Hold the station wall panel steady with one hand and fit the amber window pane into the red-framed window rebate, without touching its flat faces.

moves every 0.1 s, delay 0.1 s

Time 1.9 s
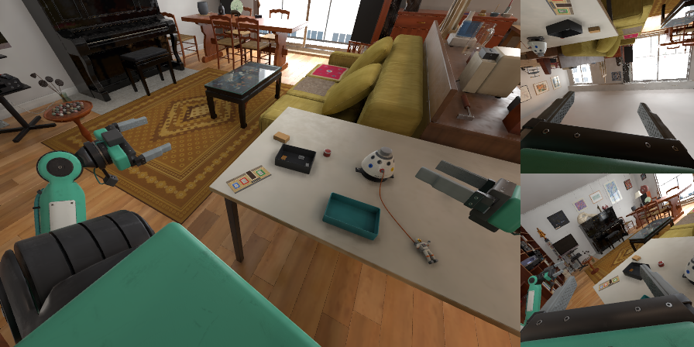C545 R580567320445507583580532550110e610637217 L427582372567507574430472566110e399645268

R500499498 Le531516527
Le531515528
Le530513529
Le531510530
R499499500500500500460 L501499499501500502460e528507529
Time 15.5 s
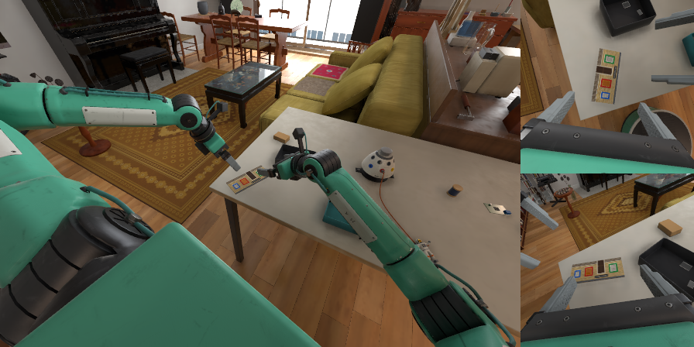C545 R511620381450556566580500560109e586615269 L473614381538590522558495418109e373541327

hold
hold
hold
hold
hold
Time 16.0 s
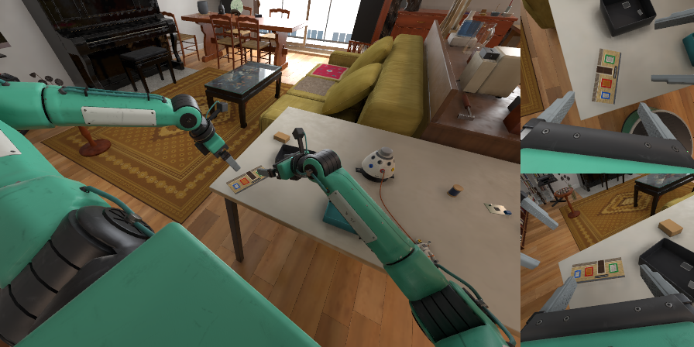C545 R511620381450556566580500561109e586615268 L473614381538590522558495418109e373541326

hold
hold
hold
hold
hold
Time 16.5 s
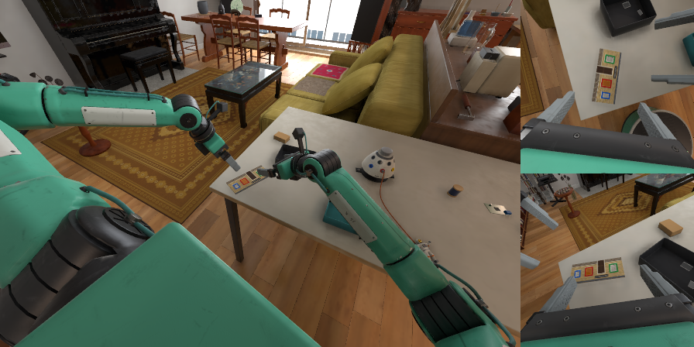C545 R511620381450556566580500561109e586615268 L473614381538590522558495418109e373541326

done
